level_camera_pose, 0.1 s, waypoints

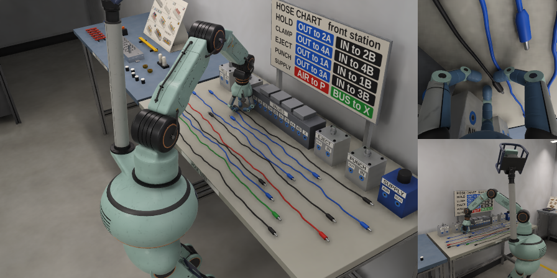R 78 1002 1711, -6 99 12, -87 -11 48, 23, tips 0 -20 133, 17 10 132, -17 10 133. Base. Camera 1004, -4 56 83, 100 7 0
R519750678494599512413489548023t500500500i500500500m500500500 B500500500

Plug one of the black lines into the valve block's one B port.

R519750677494599512413489548012t500507500i494497500m505497500 B499500500
